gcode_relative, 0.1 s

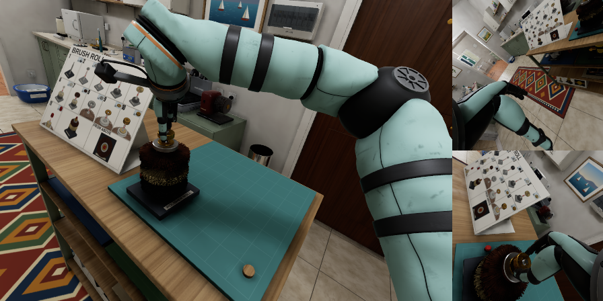R 628 -178 1044, 0 0 -100, 86 -51 0, 16, tips 13 19 105, 13 58 105, 5 38 53. L 343 319 1100, 0 0 -100, -100 0 0, 81, tips 13 10 103, 18 -89 104, 3 -90 105. Base. Head -33 14. Camera 243 -50 1238, 70 -53 -48, -52 -84 17

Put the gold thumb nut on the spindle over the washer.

T1 G91 G1 X-0.3 Y-0.1 Z-0.4 A0.0 B0.0 C-9.7 S1.3
